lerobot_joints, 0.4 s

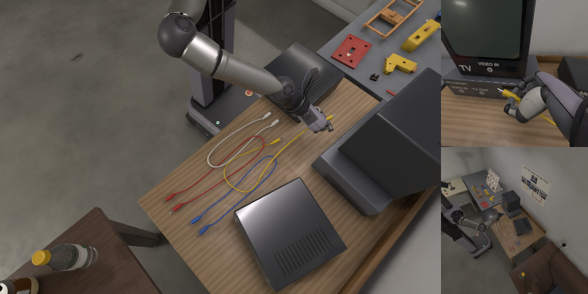R joints 99 64 54 104 32 17 -53, 571 -176 900, 26 68 -69, 91 -40 -6, 2, tips 14 28 90, 15 47 92, 5 37 53, -9 35 47. Torso joints 776. Base. Camera 593 -663 1560, -28 28 -92, 74 68 -2
{"j1.pos": 99.2, "j2.pos": 64.5, "j3.pos": 54.5, "j4.pos": 103.6, "j5.pos": 31.8, "j6.pos": 16.7, "j7.pos": -52.8, "grip.pos": 2, "thumb_x.pos": 14.1, "thumb_y.pos": 27.9, "thumb_z.pos": 89.9, "index_x.pos": 15.4, "index_y.pos": 46.9, "index_z.pos": 92.0, "middle_x.pos": 5.4, "middle_y.pos": 37.4, "middle_z.pos": 53.0, "ring_x.pos": -8.7, "ring_y.pos": 35.4, "ring_z.pos": 47.1, "t1.pos": 775.8, "forward.pos": 0.0, "left.pos": 0.0, "turn_left.pos": 0.0}

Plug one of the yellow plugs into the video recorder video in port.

{"j1.pos": 99.4, "j2.pos": 65.0, "j3.pos": 54.0, "j4.pos": 103.4, "j5.pos": 32.0, "j6.pos": 16.0, "j7.pos": -53.1, "grip.pos": 0, "thumb_x.pos": 15.2, "thumb_y.pos": 34.6, "thumb_z.pos": 87.3, "index_x.pos": 16.5, "index_y.pos": 40.0, "index_z.pos": 88.4, "middle_x.pos": 5.4, "middle_y.pos": 37.0, "middle_z.pos": 53.7, "ring_x.pos": -8.7, "ring_y.pos": 35.1, "ring_z.pos": 47.8, "t1.pos": 775.8, "forward.pos": 11.8, "left.pos": 77.0, "turn_left.pos": -0.3}
